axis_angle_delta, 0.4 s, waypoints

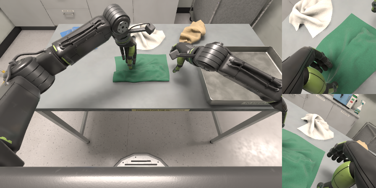R 531 -147 887, 22 20 -96, 97 4 23, 66, tips 15 6 124, 21 87 125, 4 87 125, -13 88 122, -28 90 109. L 531 40 874, -34 -1 -94, -93 15 34, 35, tips 15 -22 124, 21 -72 125, 4 -72 125, -13 -72 122, -28 -75 109. Base. Head 0 58. Camera 92 -1 1325, 53 0 -85, 0 -100 0

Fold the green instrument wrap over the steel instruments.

right position: 5.3 0.6 0.4; rotation: -0.36 0.18 0.92 28.3; gripper: 6.6; thumb: 0.0 0.0 0.0; index: 0.0 0.0 0.0; middle: 0.0 0.0 0.0; ring: 0.0 0.0 0.0; little: 0.1 0.0 0.0
left position: 4.1 5.5 1.4; rotation: -0.17 -0.52 -0.84 26.2; gripper: 3.5; thumb: 0.0 0.0 0.0; index: 0.0 -0.1 0.0; middle: 0.0 0.0 0.0; ring: 0.0 0.0 0.0; little: 0.0 0.1 0.0
base: 0.0 0.0 0.0
